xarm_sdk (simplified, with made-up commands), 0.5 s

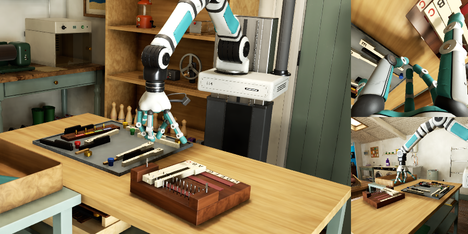R 669 -22 930, -2 1 -100, 92 -39 -3, 16, tips 0 -16 146, 106 -34 136, 9 13 146, -9 13 146, -111 -36 130. Base. Camera 1815 628 1358, -86 -43 -26, -46 89 5
arm.set_servo_cartesian([668.6, -22.4, 930.3, -178.5, -0.1, 67.3])
arm.set_gripper_position(86)
arm.move_thumb(0.0, -16.1, 146.0)
arm.move_index(105.8, -34.2, 135.5)
arm.move_middle(9.5, 12.9, 145.8)
arm.move_ring(-9.5, 12.9, 145.7)
arm.move_little(-111.5, -36.4, 129.9)
base.move(0.0, 0.0, 0.0)

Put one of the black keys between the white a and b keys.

arm.set_servo_cartesian([638.3, -63.7, 929.5, -179.0, 0.2, 104.4])
arm.set_gripper_position(96)
arm.move_thumb(0.0, -17.0, 146.3)
arm.move_index(109.6, -35.7, 131.7)
arm.move_middle(10.1, 14.1, 146.3)
arm.move_ring(-10.0, 13.9, 146.2)
arm.move_little(-112.6, -36.9, 128.8)
base.move(-0.1, -0.2, 0.0)
